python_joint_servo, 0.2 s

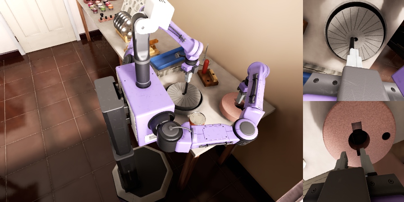R joints 89 23 104 71 -49 -129 12, 591 -115 126, 0 0 -100, 99 -15 0, 33. L joints 142 40 62 125 -26 -92 27, 355 104 175, 0 -1 -100, -95 -32 0, 0. Torso joints 738. Base. Camera -124 -563 886, 23 62 -75, 93 -36 0
right.servo_j([1.558, 0.409, 1.813, 1.245, -0.854, -2.246, 0.212])
right.gripper.move(0.033)
left.servo_j([2.478, 0.692, 1.085, 2.190, -0.449, -1.598, 0.476])
left.gripper.move(0.000)
torso.move(0.738)
base.move(0.000, 0.000, 0.000)

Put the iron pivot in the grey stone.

right.servo_j([1.558, 0.410, 1.813, 1.246, -0.854, -2.246, 0.212])
left.servo_j([2.478, 0.682, 1.079, 2.174, -0.448, -1.609, 0.472])
left.gripper.move(0.038)
